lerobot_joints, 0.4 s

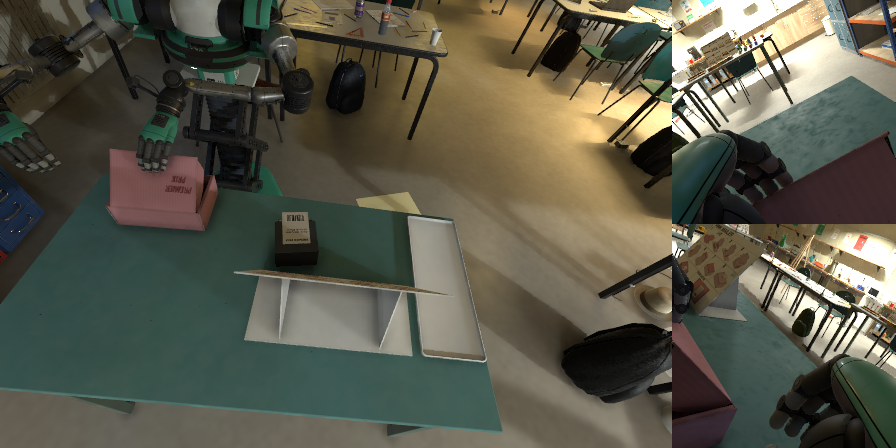R joints 53 48 -30 81 99 -63 -32, 609 -223 958, 7 42 -90, 69 63 35, 13, tips 15 34 123, 21 61 124, 4 64 125, -12 62 122, -28 64 109. L joints 81 33 -82 114 23 -78 90, 545 -9 943, 30 -19 -93, -95 -6 -30, 49, tips 14 -15 125, 21 -78 125, 4 -80 125, -12 -79 121, -28 -81 109. Torso joints 230. Base. Camera 1165 472 1557, -62 6 -78, -7 99 13
{"right_j1.pos": 53.2, "right_j2.pos": 47.6, "right_j3.pos": -29.7, "right_j4.pos": 80.8, "right_j5.pos": 98.6, "right_j6.pos": -62.8, "right_j7.pos": -31.7, "right_grip.pos": 14, "right_thumb_x.pos": 15.5, "right_thumb_y.pos": 34.4, "right_thumb_z.pos": 123.5, "right_index_x.pos": 21.0, "right_index_y.pos": 61.3, "right_index_z.pos": 124.2, "right_middle_x.pos": 3.8, "right_middle_y.pos": 64.0, "right_middle_z.pos": 125.1, "right_ring_x.pos": -12.5, "right_ring_y.pos": 62.2, "right_ring_z.pos": 121.5, "right_little_x.pos": -27.6, "right_little_y.pos": 64.1, "right_little_z.pos": 109.1, "left_j1.pos": 80.7, "left_j2.pos": 32.8, "left_j3.pos": -82.2, "left_j4.pos": 114.3, "left_j5.pos": 22.7, "left_j6.pos": -77.7, "left_j7.pos": 89.8, "left_grip.pos": 51, "left_thumb_x.pos": 14.5, "left_thumb_y.pos": -14.9, "left_thumb_z.pos": 124.5, "left_index_x.pos": 21.5, "left_index_y.pos": -78.4, "left_index_z.pos": 125.2, "left_middle_x.pos": 3.9, "left_middle_y.pos": -79.5, "left_middle_z.pos": 125.3, "left_ring_x.pos": -12.2, "left_ring_y.pos": -79.4, "left_ring_z.pos": 121.2, "left_little_x.pos": -27.8, "left_little_y.pos": -80.8, "left_little_z.pos": 109.3, "t1.pos": 230.2, "forward.pos": 0.0, "left.pos": 0.0, "turn_left.pos": 0.0}

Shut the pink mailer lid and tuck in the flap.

{"right_j1.pos": 61.4, "right_j2.pos": 42.1, "right_j3.pos": -34.2, "right_j4.pos": 74.0, "right_j5.pos": 95.0, "right_j6.pos": -70.8, "right_j7.pos": -45.7, "right_grip.pos": 14, "right_thumb_x.pos": 14.8, "right_thumb_y.pos": 32.8, "right_thumb_z.pos": 124.3, "right_index_x.pos": 21.0, "right_index_y.pos": 60.8, "right_index_z.pos": 124.7, "right_middle_x.pos": 3.8, "right_middle_y.pos": 62.1, "right_middle_z.pos": 125.6, "right_ring_x.pos": -12.5, "right_ring_y.pos": 59.5, "right_ring_z.pos": 121.5, "right_little_x.pos": -27.6, "right_little_y.pos": 61.7, "right_little_z.pos": 109.1, "left_j1.pos": 80.6, "left_j2.pos": 32.7, "left_j3.pos": -82.2, "left_j4.pos": 113.9, "left_j5.pos": 22.6, "left_j6.pos": -77.4, "left_j7.pos": 89.8, "left_grip.pos": 36, "left_thumb_x.pos": 12.3, "left_thumb_y.pos": -17.2, "left_thumb_z.pos": 124.2, "left_index_x.pos": 21.4, "left_index_y.pos": -78.3, "left_index_z.pos": 125.2, "left_middle_x.pos": 3.9, "left_middle_y.pos": -77.5, "left_middle_z.pos": 125.3, "left_ring_x.pos": -12.1, "left_ring_y.pos": -79.2, "left_ring_z.pos": 121.2, "left_little_x.pos": -27.8, "left_little_y.pos": -80.1, "left_little_z.pos": 109.3, "t1.pos": 230.1, "forward.pos": -0.1, "left.pos": 0.1, "turn_left.pos": 0.0}
